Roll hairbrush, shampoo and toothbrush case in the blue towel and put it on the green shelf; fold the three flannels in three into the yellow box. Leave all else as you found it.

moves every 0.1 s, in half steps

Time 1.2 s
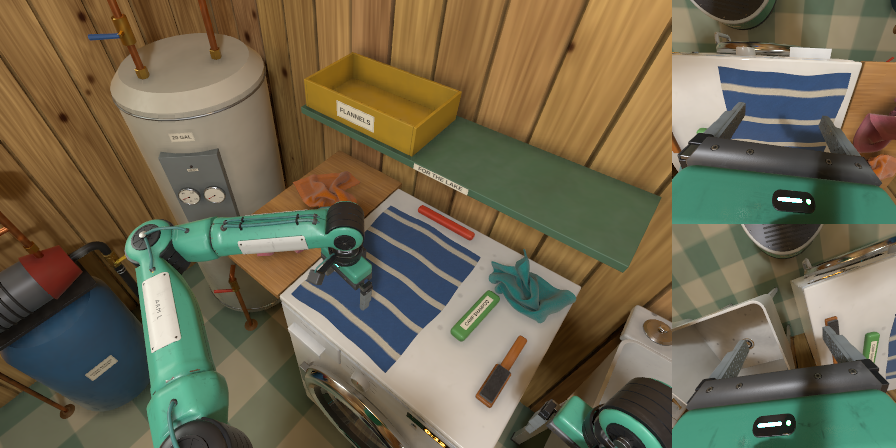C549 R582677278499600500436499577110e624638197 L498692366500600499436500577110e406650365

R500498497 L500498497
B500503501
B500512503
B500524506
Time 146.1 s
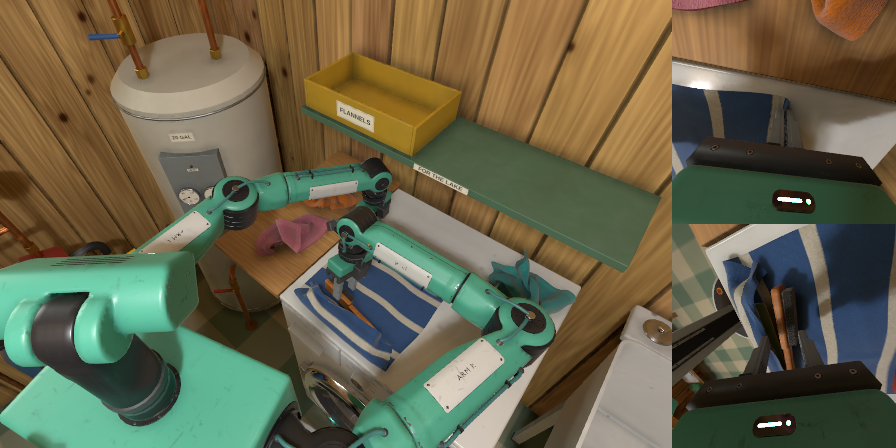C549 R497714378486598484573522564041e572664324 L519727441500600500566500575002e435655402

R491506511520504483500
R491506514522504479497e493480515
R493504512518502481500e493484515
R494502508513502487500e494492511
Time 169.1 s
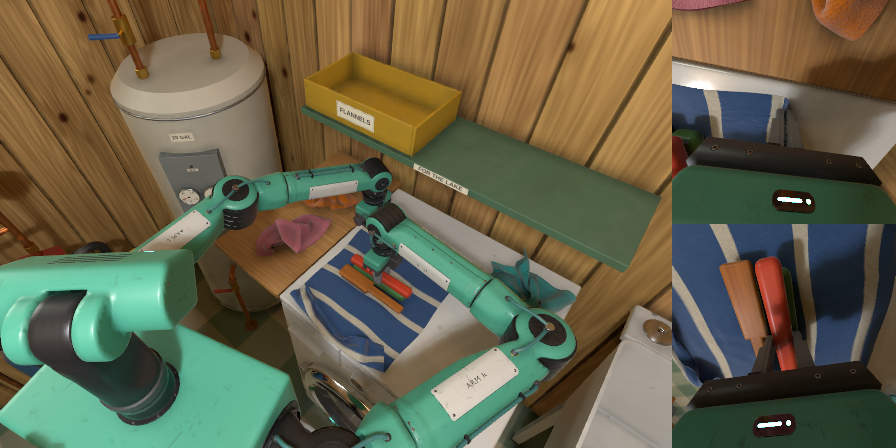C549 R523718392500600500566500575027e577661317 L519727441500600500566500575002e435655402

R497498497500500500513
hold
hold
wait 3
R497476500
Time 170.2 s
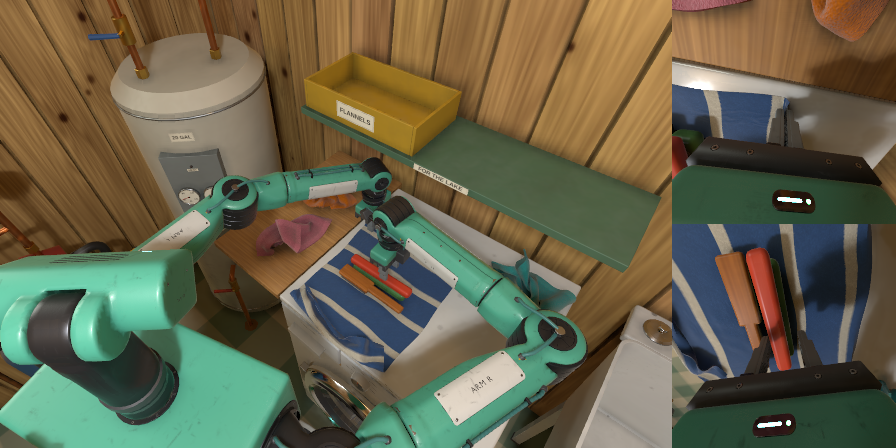C549 R529711391503600503566496575039e579657313 L519727441500600500566500575002e435655402

R586496494509500492497
R588502498509500492500
R586506503508500491500
R585514508508500491500
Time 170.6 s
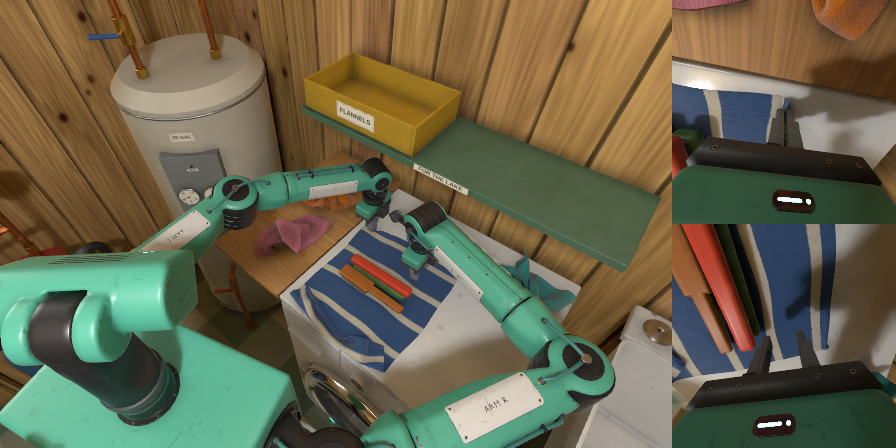C549 R549712391508599509566487574036e584657303 L519727441500600500566500575002e435655402

R582522511508500494497
R577530517
R570532522
R550526521496500502500
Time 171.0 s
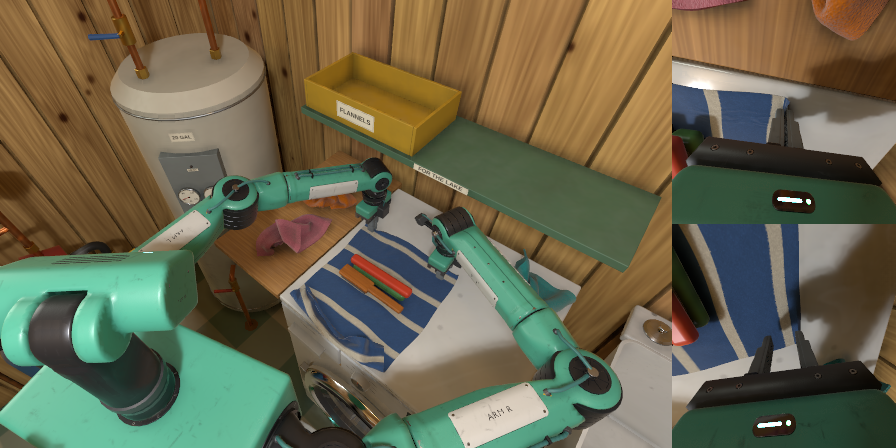C549 R565717394511599513566483574033e585660299 L519727441500600500566500575002e435655402

R527516515493500505500
R509506508495500503500
hold
hold
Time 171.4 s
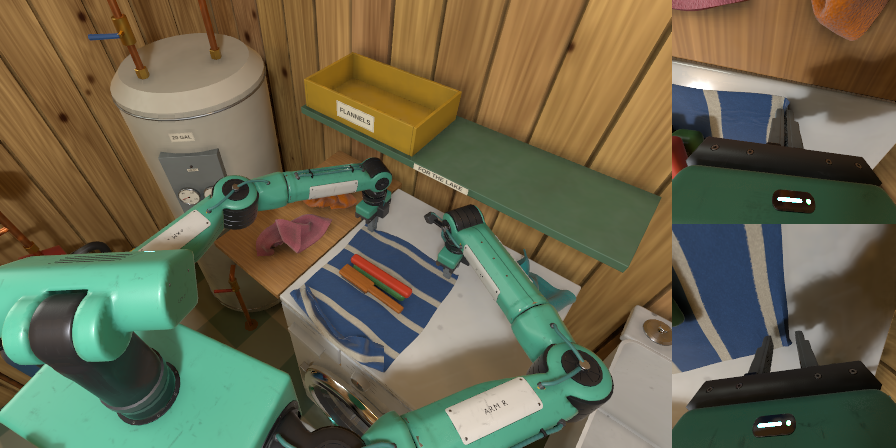C549 R571721397508599508566488574033e584661302 L519727441500600500566500575002e435655402

hold
R498502499497500503500
R498508499495500506500
R497514497492500509500e494500516
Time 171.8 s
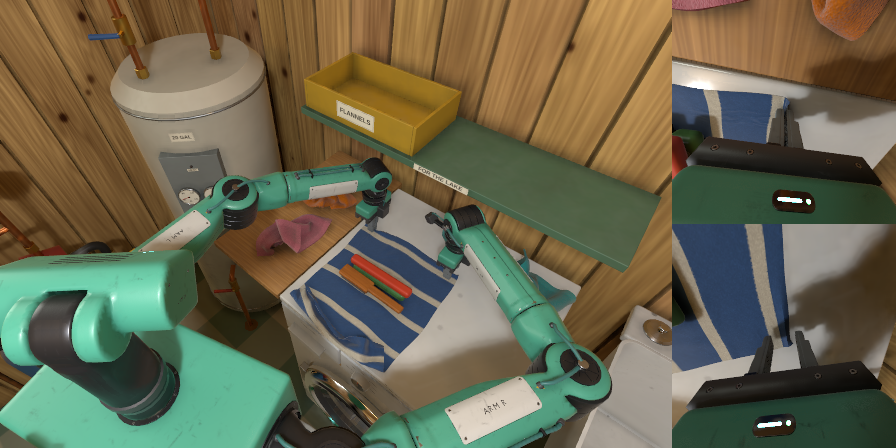C549 R571722397507600507566490574033e584662302 L519727441500600500566500575002e435655402

R497516495490500509497e493502518
R498510496492500506500
R497506497496500505500
R496502499497500503500
